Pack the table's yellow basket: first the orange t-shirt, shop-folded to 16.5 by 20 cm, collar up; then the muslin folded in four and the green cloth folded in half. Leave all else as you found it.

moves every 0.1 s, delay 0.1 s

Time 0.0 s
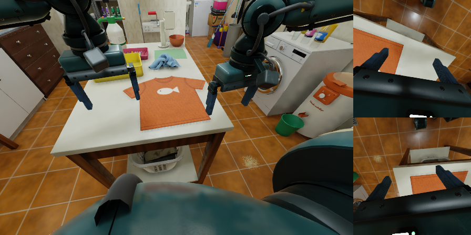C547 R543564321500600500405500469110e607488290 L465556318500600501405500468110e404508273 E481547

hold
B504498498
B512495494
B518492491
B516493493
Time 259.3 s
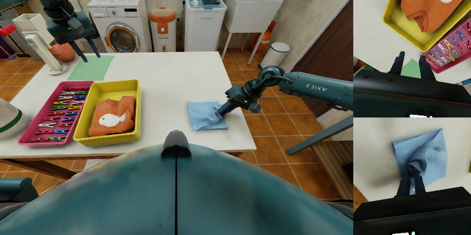C555 R552611336450587498414450495017e626546280 L428568367500599514415507448036e394521292 E500555

R502499500
R503499500
R504498500
R506498500
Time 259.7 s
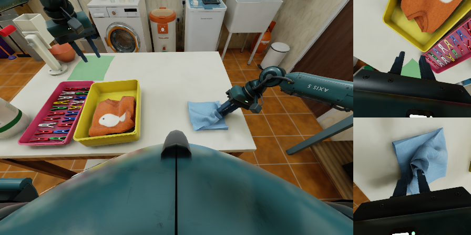C555 R553611336450587500414450495024e627546280 L428568367500599514415507448036e394521292 E500555

R509497500500500498500
R511496500500500497500
R512493500500500496500
R513491499500500495500
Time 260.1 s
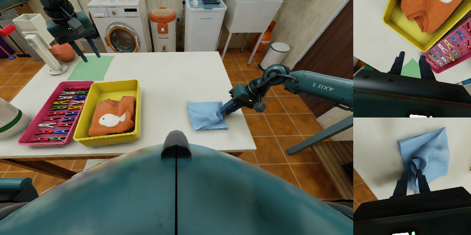C555 R556610336452588500412452495024e628545278 L428568367500599514415507448036e394521292 E500555

R510488498500500491500
R506486496499501487500e498487506
R502484496499502485500e495484511
R501483497500502486500e495487510
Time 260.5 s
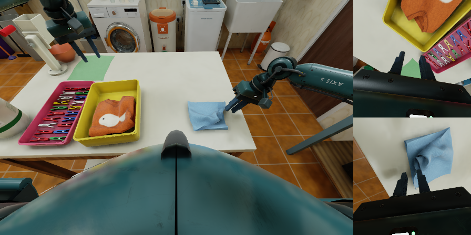C555 R560605335463593500407463496024e628541278 L428568367500599514415507448036e394521292 E500555

R501486498500501489500
R501490499499501493500
R500495499
R500499499500500499500
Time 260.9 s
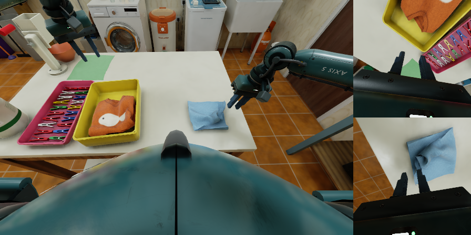C555 R561599334479598500402479498024e627536282 L428567367500599514415507448036e394521292 E500555

R500500500
hold
R500500500500500500505
L501501500
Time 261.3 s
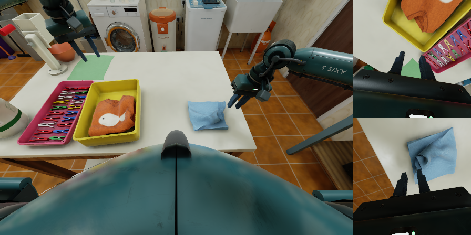C555 R561598334480598500402480498024e626536282 L428567367500599514415507448036e394521292 E500555

R500500499500501500500 L503501500
R499500498500502501500 L506501499500499500500
R499500498501503501500 L509501499500498499500
R500500498501504501500 L512502498499497499500
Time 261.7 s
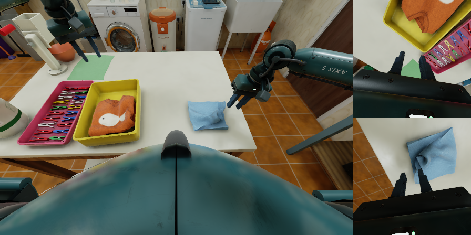C555 R561598334479598501402479500029e627536282 L429568367500599514415507448036e395521292 E500555

R500500498501505500500 L514503498499496499500
R500500497502506501500 L517504498499496498500
R500500496502507501500 L520505497499495497500
R500501495502509501500 L524506496498495497500
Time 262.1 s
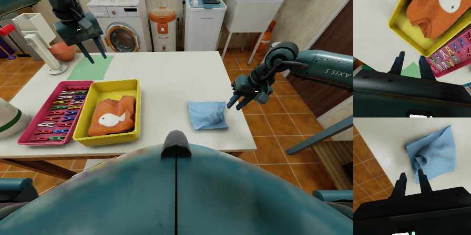C555 R561598333478598504403478506029e628536280 L435569366501599513418508444036e396521293 E500555

R499501495502509501500 L527507495498494498500
R499501495503509501500 L530508495499494498500
R499501495503510501500 L531508495499494497500
R499501495503510501500 L532509494498493497500
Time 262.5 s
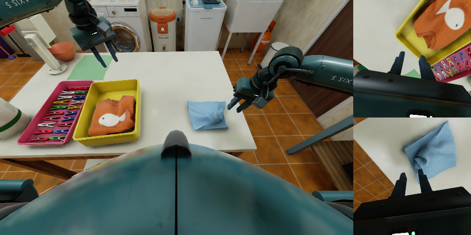C555 R561599331478597509404477516029e630536277 L444571364504599511423510437036e399522296 E500555

R499501495503510501500 L532510494498493497500
R499501495503510502500 L534510494498493497500
R499501495503511503500 L535511493498492496500
R499501495503512504500 L537512492498490496500e515500510
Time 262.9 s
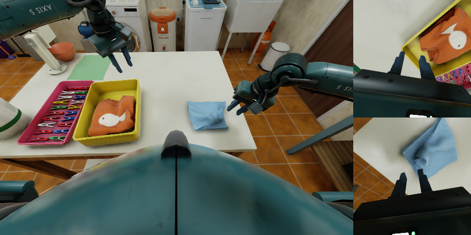C555 R560599329478596517408474529029e632537273 L457575362507599509429511430036e404524300 E500555

R498502494503513504500 L539513491497490496500e517502511
R499503494504513504500 L542514490497490496500e519506512
R498503494504513504500 L543515490497490496500e519507511
R498503494504513505500 L543516489497490496500
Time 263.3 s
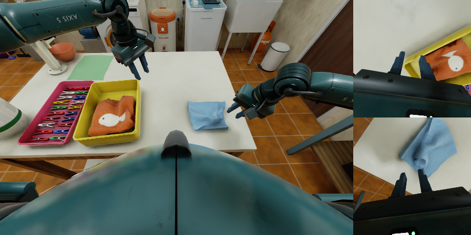C555 R559600326477594527417467545029e634538269 L476581358512599506442512419036e411525305 E500555

R498503495504513505500 L542516489497489496500
R499504495503513504500 L540518490497489496500
R498504496503512504500 L538517492498490496500
R498505498504512505500 L535517492498491497500
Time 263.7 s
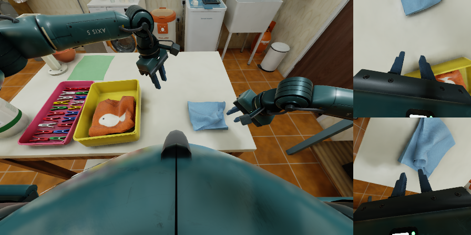C555 R559602324477590536429459558029e635539266 L493588353517598504456512411036e420529310 E500555

R498504499504512505500 L532516493498491497500
R498504499503511505500 L530516494497492497500
R498504499503510505500 L528517495497493497500
R498505500504509505500 L527518495498494498500
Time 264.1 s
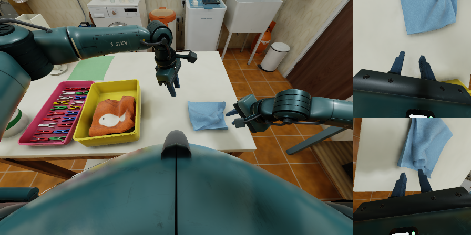C555 R558604323478587545443451566029e635541264 L507595350521598503468510406036e429533313 E500555

R498505500504509506500 L526517495498494498500
R498505501504509506500 L524517495498494498500
R498505501503509505500 L522517496498494498500
R497505501503508505500 L519516497498494498500
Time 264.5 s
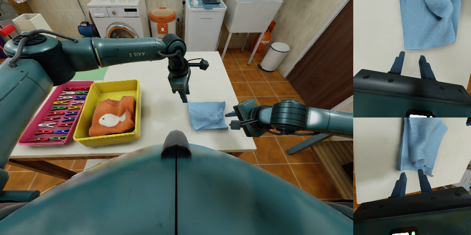C555 R557606323477582553457443570029e636543263 L518603348524597502477507403036e438538314 E500555

R498505501503507504500 L516514497498495499500
R498504502502506504500 L513512498499496499500
R498503502502506503500 L511510498499497499500
R499503502502505502500 L508508499499497499500
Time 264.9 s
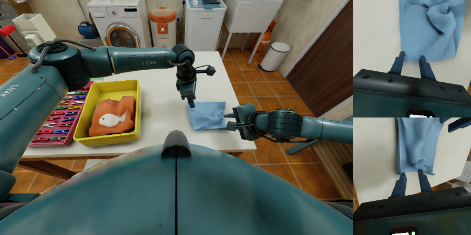C555 R556608324478578558468438572029e635546263 L525609346526597501484505401036e444542314 E500555

R499502501502503502500 L506507499499497499500
R500501501501502502500 L505505500
R500501501 L503503500500499499500
R500501501500501500500 L501501500
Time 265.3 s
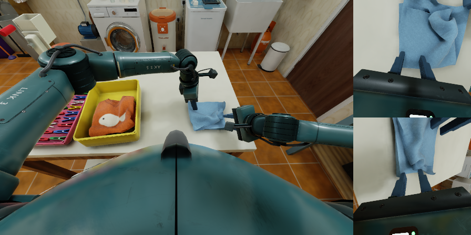C555 R556609324479576561474435572029e635547264 L528612346527596501488504401036e446544314 E500555

hold
L500500500
hold
hold
L500504500
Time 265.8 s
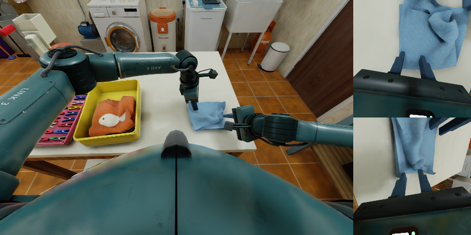C555 R555609325479576561475435572029e634548264 L529612346527596501489504401036e446544314 E500555

L501507500
L501508500
L500506500
L500504500
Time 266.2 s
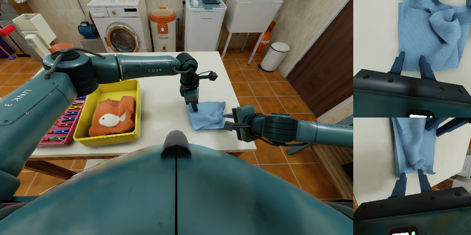C555 R555609325479576561475435572029e634548264 L529614346527596501488504401036e447545314 E500555

L500502500
L501502500
hold
L500502500
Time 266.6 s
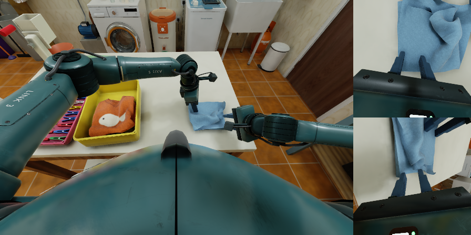C555 R555609325479576561475435572029e634548264 L529616346527596501489504401036e447546314 E500555

hold
L500502500
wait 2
R499502501
R499505503e497500506
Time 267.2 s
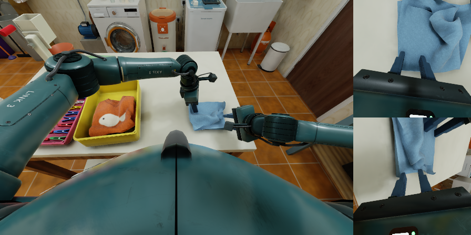C555 R556609325479576561475435572029e635548264 L529616346527596501489504401036e447546314 E500555

R498506506
R498505508
R497504509
R496503510
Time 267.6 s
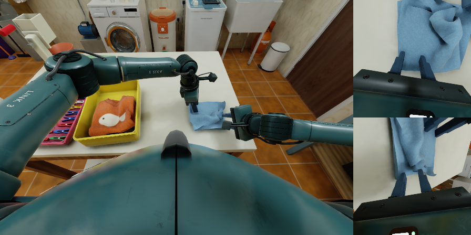C555 R555610327479576561475435572029e634548266 L529616346527596501489504401036e447546314 E500555

R496502510
R497501509
R498500506
hold
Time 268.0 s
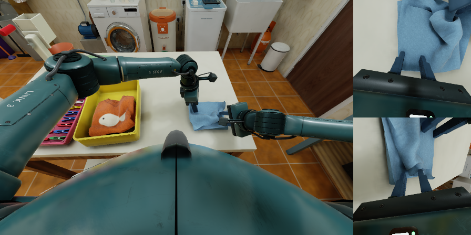C555 R553611331479576561475436572029e632549270 L529616346527596501489504401036e447546314 E500555

hold
hold
R500502501500500500471
R500503502
hold
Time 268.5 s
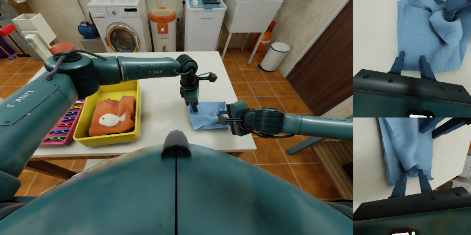C555 R553612331479576561475435572026e631549270 L529616346527596501489504401036e447546314 E500555

hold
hold
hold
hold
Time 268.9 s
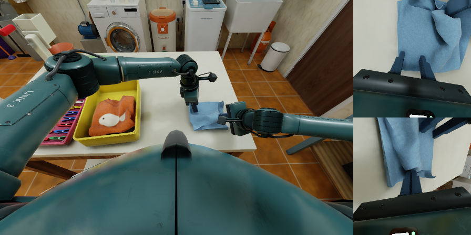C555 R553612332479576561475435572002e631550271 L529616346527596501489504401036e447546314 E500555

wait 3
R501500499
R502499498498500500500
R503498496497499500500
R504497494496499501500
R505498492495499501500
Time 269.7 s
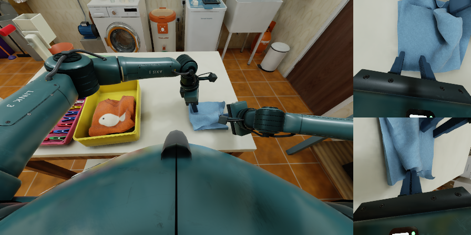C555 R554611331479578560474437573002e632549270 L529616346527596501489504401036e447546314 E500555

R506498492495499501500
R506498491495498501500
R505499490495498501500
R505500490495498500500
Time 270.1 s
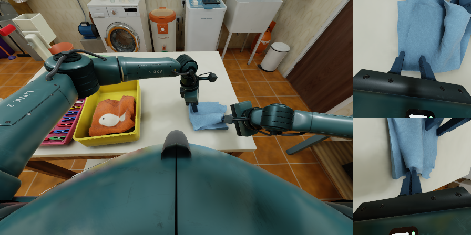C555 R556611327477581554474442577002e634546266 L529616346527596501489504401036e447546314 E500555

R506501490495499500500
R506501489495499501500
R506501489495499501500
R505502491496499500500
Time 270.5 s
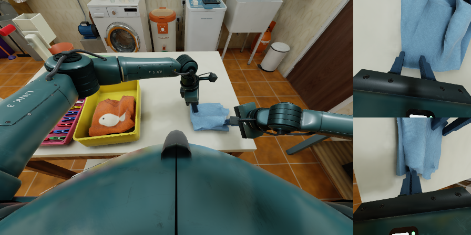C555 R558611323474584548473446580002e636544263 L530616346528596501489504401036e447546314 E500555

R503502493497499499500 L499502501
hold
R503501498
hold
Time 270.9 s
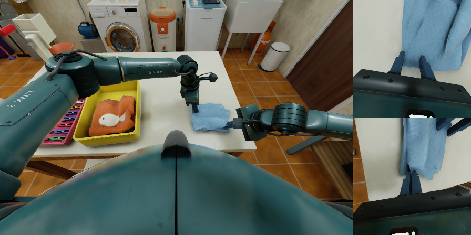C555 R558611321473586544472449582002e636543261 L530616345528596500489504401036e447547314 E500555

hold
hold
hold
hold
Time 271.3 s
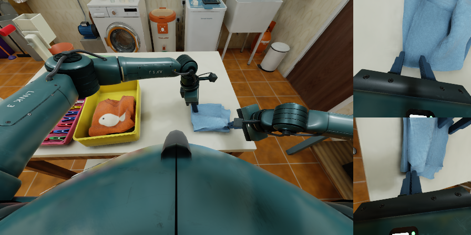C555 R559611320474586544472450582002e636543261 L529616346528596500489504401036e447546314 E500555

hold
hold
R499500500500500500527
hold
hold
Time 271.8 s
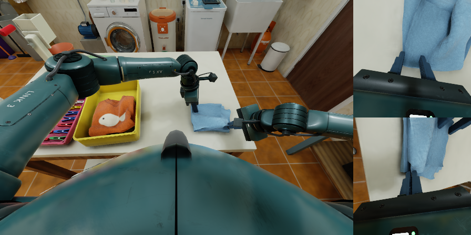C555 R559611320474586544472450582007e636543261 L529616346528596501489504401036e447546314 E500555

hold
hold
hold
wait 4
R501500500499499501500
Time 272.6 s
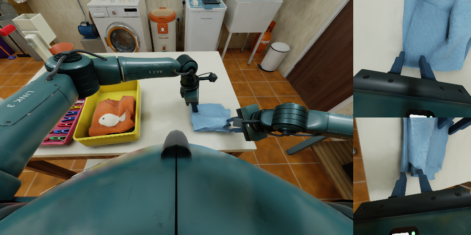C555 R559611320474586544472450582029e636543261 L529616346528596501489504401036e447546314 E500555

R501499499
R502498498499498500500
R504497496499496500500
R507496494499495500500
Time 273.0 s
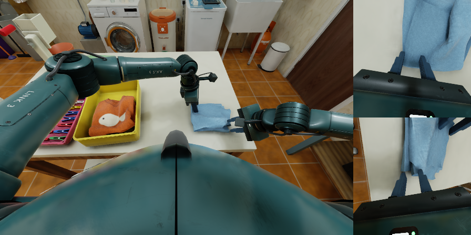C555 R559611320472586542470451582029e637542260 L529616346528596501489504401036e447546314 E500555

R509495496500492500500
R509495499500489500500
R509494503500485501500
R509493505499483501500
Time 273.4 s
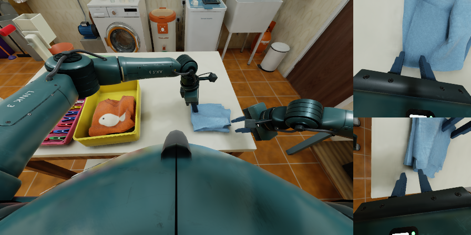C555 R563609318468587538462451578029e638539254 L529616346528596501489504401036e447546314 E500555

R510493507500481501500
R509493509500480501500
R508495509500480501500
R506497509500481501500
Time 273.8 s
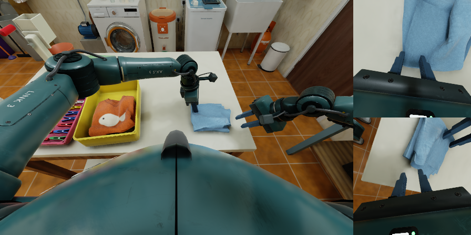C555 R566606321457586528444451566029e639538252 L529616346528596501489504401036e447546314 E500555

R505499511502481502500
R504501512503481503500
R503503514503482503500
R502503515504482503500
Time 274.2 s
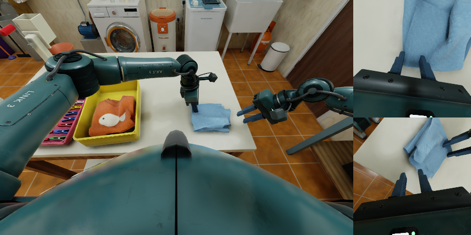C555 R569605326448584516428447545029e638539256 L529616346528596501489504401036e447546314 E500555

R500504516504482504500e493503522
R500504517504482504500
R499504516504483504500
R498504513504485503500
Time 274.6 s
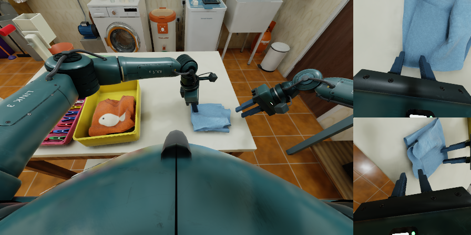C555 R569606333440580506423440522029e635540264 L529615346528596501489504401036e447546314 E500555

R498504510504488503500
R498503508503491502500
R498503506503494502500
R498503504502496501500
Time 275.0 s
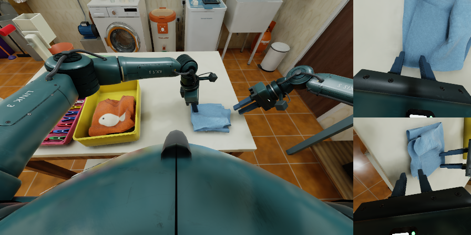C555 R568607336437577500423437508029e632543271 L529615346528596501489504401036e447546314 E500555

R500503503501497501500
R499501503501498500500
R500501502501499500500
hold
